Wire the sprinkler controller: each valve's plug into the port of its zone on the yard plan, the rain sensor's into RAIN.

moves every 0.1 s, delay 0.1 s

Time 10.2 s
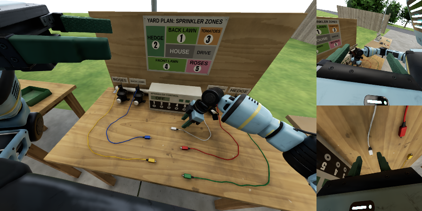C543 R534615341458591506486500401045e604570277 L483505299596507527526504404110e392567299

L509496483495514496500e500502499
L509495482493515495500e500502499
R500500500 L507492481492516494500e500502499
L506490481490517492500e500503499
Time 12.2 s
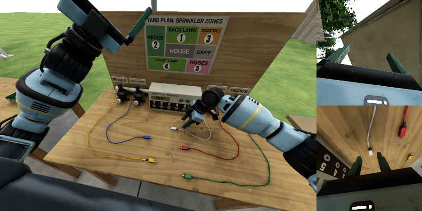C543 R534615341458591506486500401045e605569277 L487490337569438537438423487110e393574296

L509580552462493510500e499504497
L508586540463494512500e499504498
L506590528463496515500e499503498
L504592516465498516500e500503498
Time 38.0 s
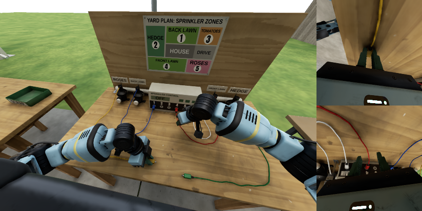C543 R532611338484591538406497467044e604574276 L492632298539592494515501599015e397594285

R503498479500489499500 L510478508498485499500
R504498474500486499500 L516476513497484498500
R504499470499484500500 L521478519497483498500
R504499468499484500500 L524484521498483499500
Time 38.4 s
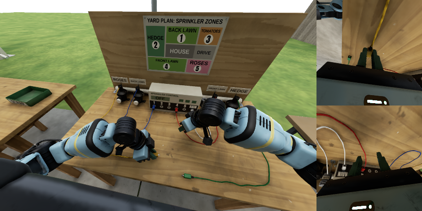C543 R533610328478591534413498450044e610574272 L497622303542591500491504600015e400594287

R504499466500483499500 L526488523498482499500e528501514
R504500466500483499500 L526491524498482498500e527501512
R505501466500483500500 L526493525498482498500e528502510
R505501467500483500500 L525496525498483498500
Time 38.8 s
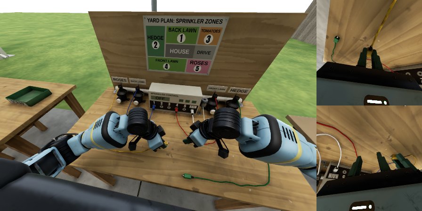C543 R535610313471592528429499430044e618573264 L509617313543590508464509593015e413595293

R504501467500482499500 L525497526498483498500
R504502466499482499500 L525498526498482498500
R504503466499483499500 L524499527498482498500
R504504466500483499500 L524500528498482498500
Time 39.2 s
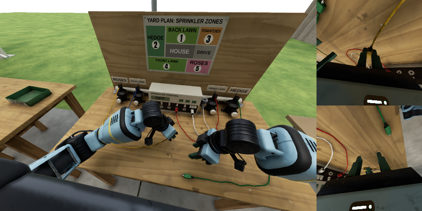C543 R537611298465592519450500413044e625572257 L520616324542589516441513580015e426596296

R504506467500483500500 L523502528498483498500
R504507468499483500500e511495485 L522502528498482498500
R502508475499486499500 L520503529498482498500
R500508483500490499500 L519504530498483498500
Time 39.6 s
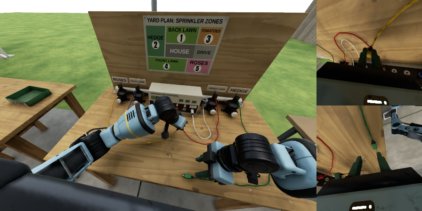C543 R539613284462592510474500403044e630570249 L530616337539589524422518560015e439595298

R499507491500494500500 L518504531498483498500
R499504497 L517505531498482498500
L515506531498482498500
R500501500 L512506532498483498500
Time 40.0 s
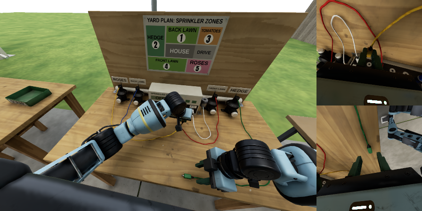C543 R538616280462592507481500402044e631571247 L538619350534589530410522536015e451591299

L508505527499486498500
L505504520499489499500
L502503512499493499500
L501501506
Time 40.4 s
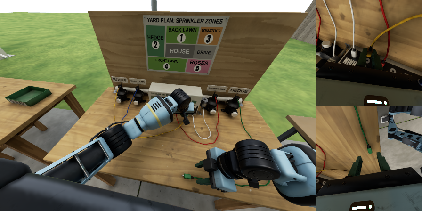C543 R539616280462592507481500402044e631571247 L541621361529589534405525517015e461587299

L500500503501500500500
hold
hold
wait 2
L501500504
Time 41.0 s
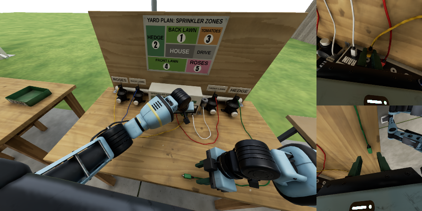C543 R539616280462592507481500402044e631571247 L541621362529589535405525517015e462586300

L501500508
L501500508
L501500507
L501500506
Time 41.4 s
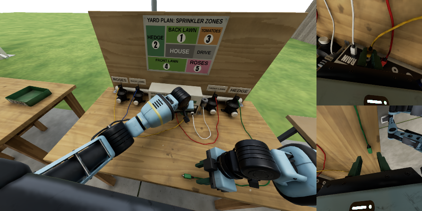C543 R539616280462592507481500402044e631571247 L541621365529589535405525517015e464584300

L501500505
L501500506
L501499507
L501499509
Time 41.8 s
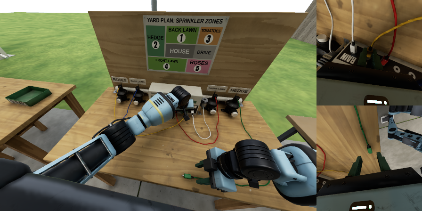C543 R539616280462592507481500402044e631571247 L542621367529589535405525517015e465582301

L501499513
L502500514
L502500515
L502500512
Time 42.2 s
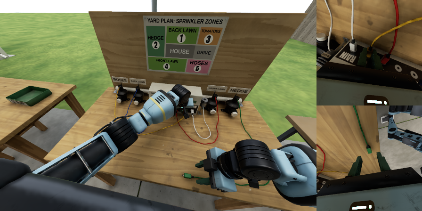C543 R539616281462592508481500402044e631571248 L542621370529590533405525517015e468579302

R500501502
hold
hold
L501501505e494501501
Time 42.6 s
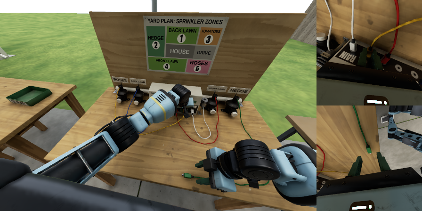C543 R539616281462592508481500402044e631571248 L543621370529590533404525516015e469579302

L500501498
L499501497
L500501497
hold
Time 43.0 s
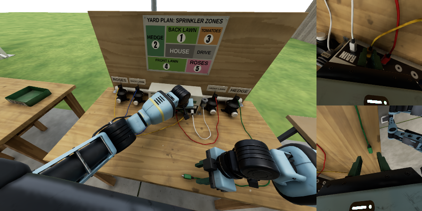C543 R538616280462592507481500402044e631571247 L542622368530589536405525517015e466581301

hold
R497509500500499500500 L500501497499500500516
R493518500 L499500496
R490523500500498500500 L496495493
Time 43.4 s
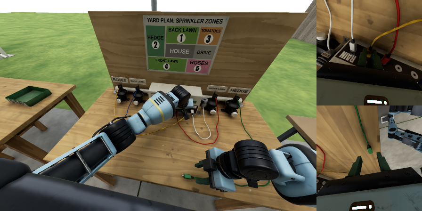C543 R538618280462592507482500402044e630572248 L542622369530588536405525517017e466581301

R489525501500497500500 L491488492
R491523501 L482485488499501501500
R493518500500499500500 L474483484500502503513
R495511500 L466482482500503504500
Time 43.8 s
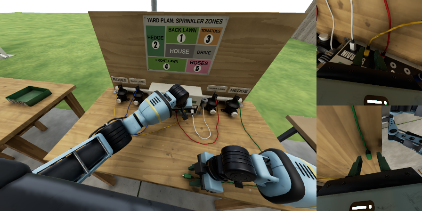C543 R534628281462592506485500401044e626578249 L538617365529589535405525517031e460584302

R497505500501499500460 L461482481500504504500
R499501500500500500460 L458485482500504504500
R500500500500500500460 L457487483500504504500
L461489485500503503500
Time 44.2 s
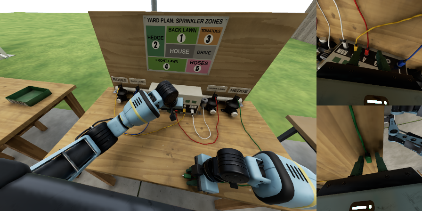C543 R532631281462592506486500401027e625580249 L522610357526590534404519522044e445588302

L468492487500502503500e471501499
L478495492499502502500
L487497496499501501500
hold
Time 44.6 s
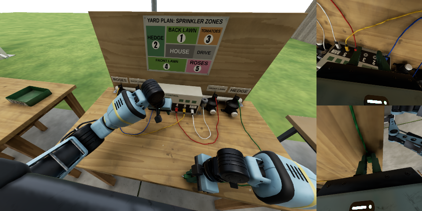C543 R532631281462592506486500401015e625580249 L508606352524591534405516526044e432589302

hold
L500500500
hold
R500499500500501500500 L498499499
R499492502499506501500 L492498497500501501500
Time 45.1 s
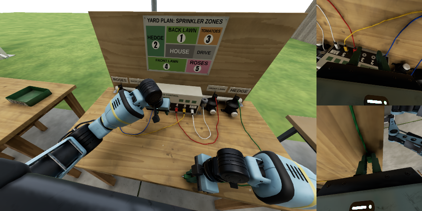C543 R532631281462592506486500401015e625580249 L506605351524591533405516526044e431590302

R497485505499511502500 L483496494500502502500
R493479514499515502500 L473494491501502502500
R488476522498518502500 L465493488501502503500
R484479529498518503500 L460492487500503503500
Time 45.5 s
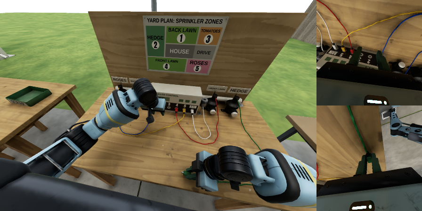C543 R531625284461591510471498404015e624580251 L499604349523591534405513528044e425590301

R482484534498518503500e481500525 L457492486500504503500e456487495
R482489535498518502500 L456492486500504504500e452482494
R481491536499518502500 L454492485500503504500e451478491
R482494536499518503500 L456493485500503503500e454480487
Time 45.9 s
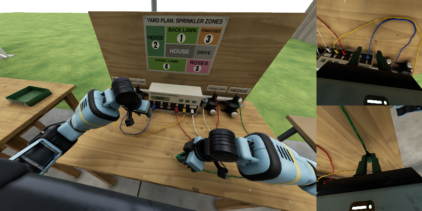C543 R523618298461590518446493416015e616580262 L480600342520592533406508533044e407586298

R483495538499518503500 L456492486500503503500e458484482
R484497538499518502500 L456493486499503504500
R484498537499518502500 L458494487500503504500
R485500537499518503500 L465495490500503503500
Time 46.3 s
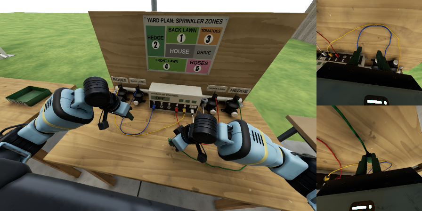C543 R516615315464590526425489435015e605582271 L460596336516593533407503537044e387578290

R485500538499518503500 L473495492500502502500
R487501538499518502500 L482498494
R488502539499518502500 L488499497
R489503539499518502500 L494499499
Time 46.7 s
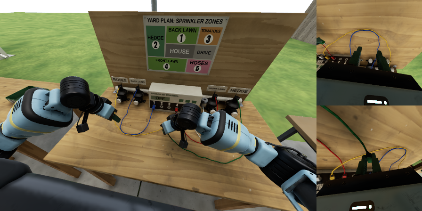C543 R509616331469589533411484458015e592583277 L448595332514593533408500540044e376573282

R490504538499518503500e472495513
R491505539499518503500 L500500500
R493505540499518502500
R496506540499518502500
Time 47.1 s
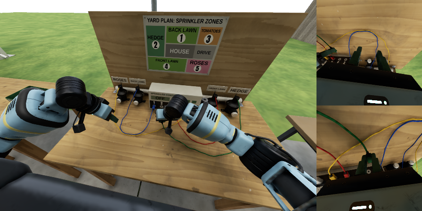C543 R504617349475589538403479485015e579582283 L446594332514593533408500540044e375572281

R498507538499518503500
R501506531499515502500
R502504522500511501500
R502502512500506501500
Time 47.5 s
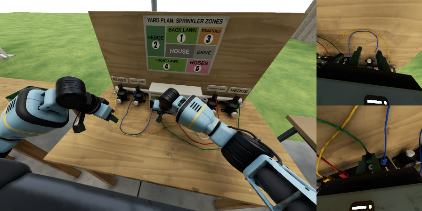C543 R503620365483590541404476511015e565578287 L446594332514593533408500540044e375572280

R502501506
hold
hold
hold
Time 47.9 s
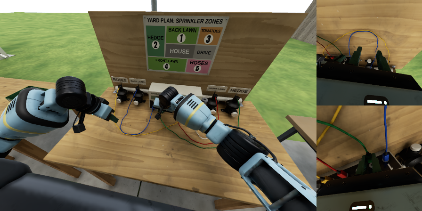C543 R503621368484590541405475517015e562577287 L446594332514593533408500540044e375572281

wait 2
R500499503
R500499505
R500499506
R501500506
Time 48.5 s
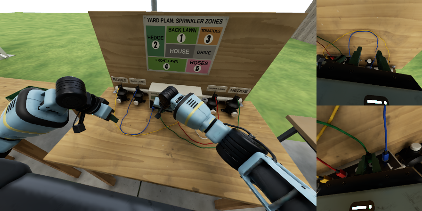C543 R503621370484590541405475517015e562576288 L446594332514593533408500540044e375572280

R501500506
R501500505
R501500506
R501500507
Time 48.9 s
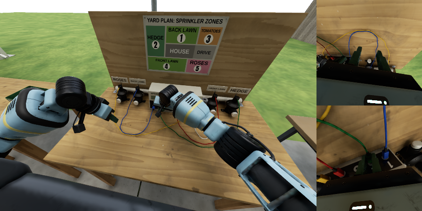C543 R504621372484590541405475516015e560575288 L446594332514593533408500540044e375572280

R502499509
R503499513
R503500515
R503500515
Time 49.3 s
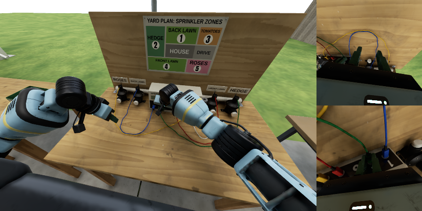C543 R504621374484590540405475517015e557573289 L446594332514593533408500540044e375572281

R503500513
hold
hold
R501501505
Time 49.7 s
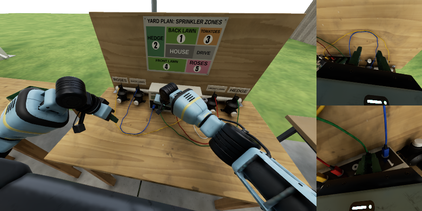C543 R504621376484591539404476517015e555572290 L446594332514593533408500540044e375572282

R500501498
R499501497
R499500497501500500500
hold
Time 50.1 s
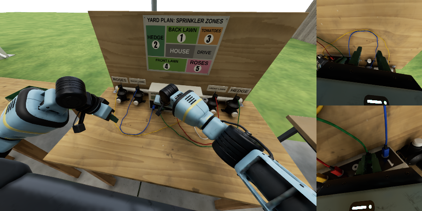C543 R504621374484590542405475517015e558574288 L446594331514593533408500540044e375572280

hold
R499500497499500500516
hold
hold
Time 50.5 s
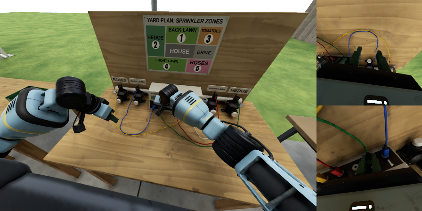C543 R504621374484589542405475517020e558574288 L446594332514593533408500540044e375572280

hold
R501500500
R503495496e509498501
R505488491
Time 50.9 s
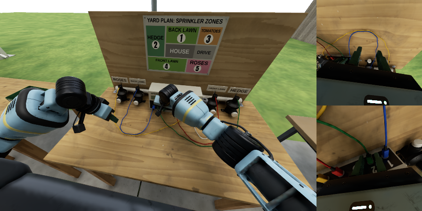C543 R504621373484590542405475517031e558574288 L446594332514593533408500540044e375572280

R512483484500499499500
R519481478500497497539
R527480474499496496500
R533481472499496496500
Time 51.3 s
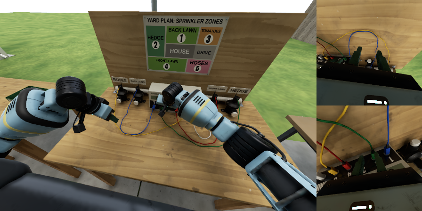C543 R509614367485590542404477515035e569575288 L446594332514593533408500540044e375572280

R537484471499496496500
R539486472498496496500e542498488
R540487473498496495500e541495487
R540488473498495495500
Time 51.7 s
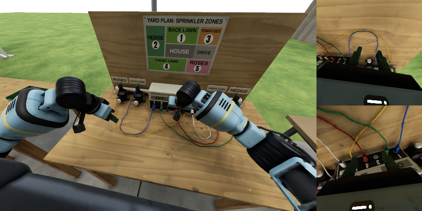C543 R525606354488591540402484509070e588576283 L446594332514593533408500540044e375572280

R541489473498495496500
R542490474499496496500
R543491475499496495500
R543492475498496495500
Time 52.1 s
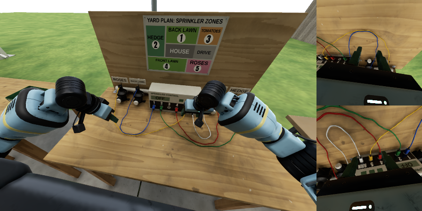C543 R543601342492592538400491502070e605574275 L446594332514593533408500540044e375572280

R542492475498496496500
R542492475499496496500e534489472
R534494480499496496500e527489476
R526496485499497497500
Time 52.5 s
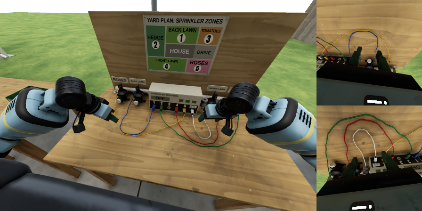C543 R562598331496593537400497496070e620571263 L446594331514593533408500540044e375572280

R517498491
R512498494
R506499497
hold
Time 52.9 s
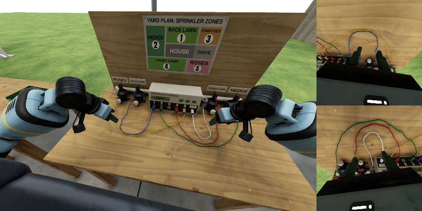C543 R571596326498593536400500493070e626569257 L446594332514593533408500540044e375572280

hold
hold
hold
hold
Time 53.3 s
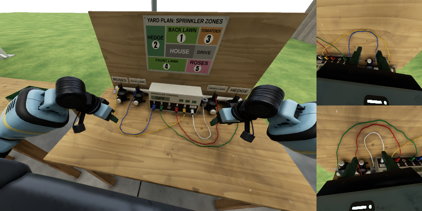C543 R571596326498593536400500493070e626568256 L446594332514593533408500540044e375572280

hold
hold
hold
hold
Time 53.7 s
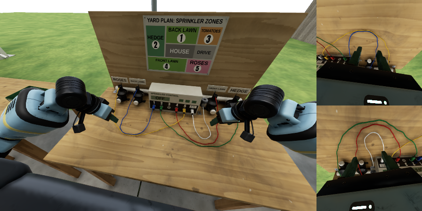C543 R571596326498593536400500493070e626568256 L446594332514593533408500540044e375572280

done
